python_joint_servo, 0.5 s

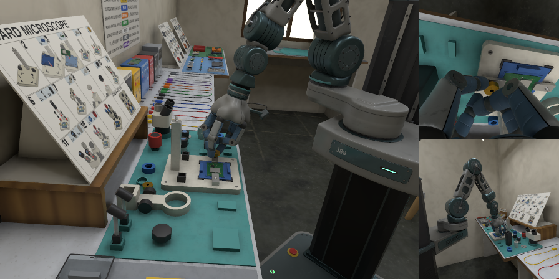R joints 105 -80 20 137 -2 6 -37, 330 -293 834, 27 -8 -96, 94 23 24, 22, tips 0 -15 157, -17 0 129, 0 26 162, -27 0 158. Torso joints 590. Base. Camera 868 204 1215, -64 -63 -43, -72 69 7
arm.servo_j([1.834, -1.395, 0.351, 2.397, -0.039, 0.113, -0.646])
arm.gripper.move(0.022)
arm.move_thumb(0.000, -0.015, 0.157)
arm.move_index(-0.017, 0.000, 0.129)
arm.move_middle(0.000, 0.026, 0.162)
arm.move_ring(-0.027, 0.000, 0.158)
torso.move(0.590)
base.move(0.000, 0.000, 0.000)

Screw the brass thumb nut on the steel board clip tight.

arm.gripper.move(0.032)
arm.move_thumb(0.000, -0.022, 0.157)
arm.move_index(-0.018, 0.000, 0.126)
arm.move_middle(0.000, 0.030, 0.162)
